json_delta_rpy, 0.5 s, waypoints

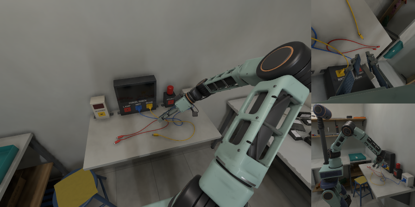R 480 -44 113, 10 72 -69, -78 48 39, 22. Base. Camera 1 115 682, 72 -18 -67, -24 -97 0

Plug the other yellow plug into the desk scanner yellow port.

{"arm": {"position": {"x": -44.5, "y": 9.1, "z": -43.7}, "rotation": {"roll": -24.6, "pitch": -11.3, "yaw": 19.1}}}
